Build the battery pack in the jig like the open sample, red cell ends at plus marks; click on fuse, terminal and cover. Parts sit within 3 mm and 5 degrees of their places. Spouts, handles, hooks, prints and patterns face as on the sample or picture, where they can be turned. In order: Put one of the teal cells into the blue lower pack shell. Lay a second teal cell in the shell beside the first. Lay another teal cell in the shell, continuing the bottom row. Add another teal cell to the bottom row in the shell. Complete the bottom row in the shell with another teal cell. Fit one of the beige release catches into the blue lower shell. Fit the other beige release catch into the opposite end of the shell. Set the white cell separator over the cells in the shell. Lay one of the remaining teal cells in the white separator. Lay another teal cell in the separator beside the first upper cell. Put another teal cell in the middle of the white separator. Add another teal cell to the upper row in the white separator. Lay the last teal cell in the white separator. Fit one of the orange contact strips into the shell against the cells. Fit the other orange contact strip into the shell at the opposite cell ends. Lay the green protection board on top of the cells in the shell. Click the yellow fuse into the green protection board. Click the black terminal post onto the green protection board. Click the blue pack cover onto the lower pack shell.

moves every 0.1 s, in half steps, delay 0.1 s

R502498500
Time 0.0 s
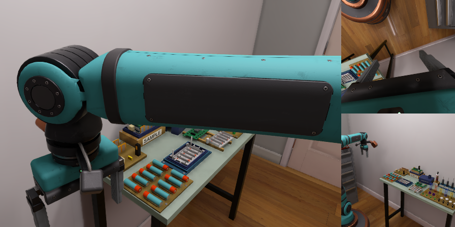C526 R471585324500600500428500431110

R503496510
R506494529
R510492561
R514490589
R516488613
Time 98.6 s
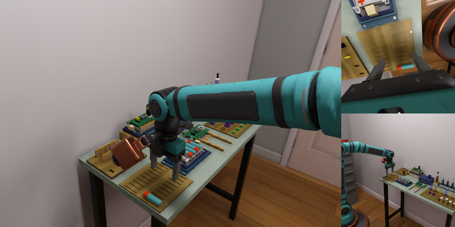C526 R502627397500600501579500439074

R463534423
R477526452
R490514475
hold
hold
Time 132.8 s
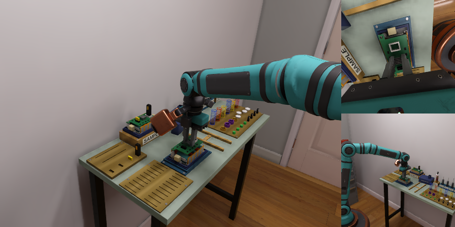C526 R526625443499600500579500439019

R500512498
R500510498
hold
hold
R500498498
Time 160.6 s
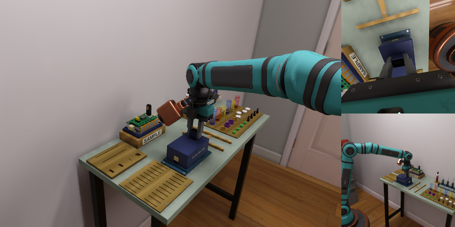C526 R531619450500600500579500439031

hold
hold
R498496496
R495494490
R487490481
R480490472
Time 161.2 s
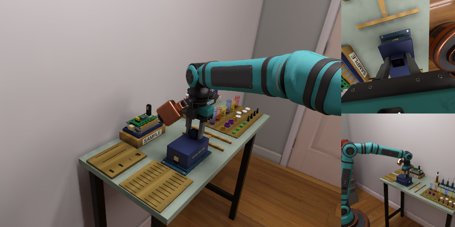C526 R530619449500600500579500439042

R474494466
R476498468
R482504475
R491512485
R496520494
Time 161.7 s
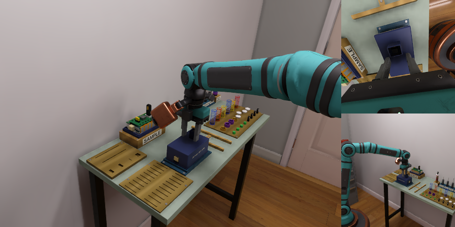C526 R526619444500600500579500439042

R500526498
R500528498
R500530496
R500534498
R500536498
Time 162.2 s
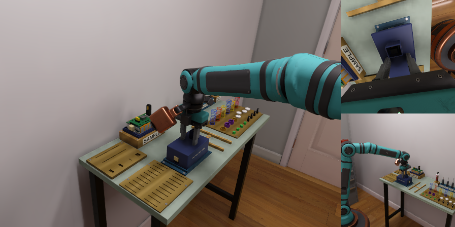C526 R525622443500600500579500439042

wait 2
R500516498
R500496498
R502464498
R502428498
R502400496
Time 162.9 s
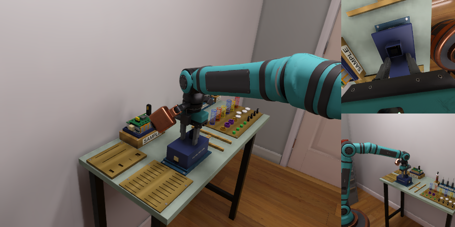C526 R525620444500600499579499439042

R502394496
R500410496
R500428498
R500456498
hold
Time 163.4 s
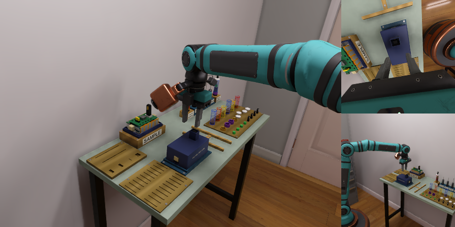C526 R525601443500600500579500439042

hold
hold
hold
hold
hold
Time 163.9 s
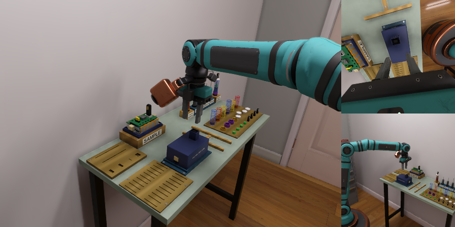C526 R526600443500600500579500439042

hold
hold
hold
hold
hold
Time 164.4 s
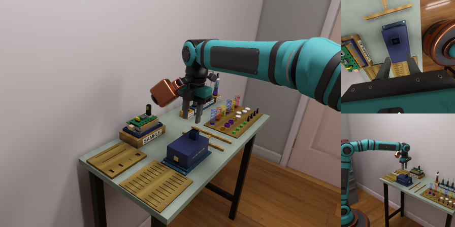C526 R526600443500600500579500439042

done
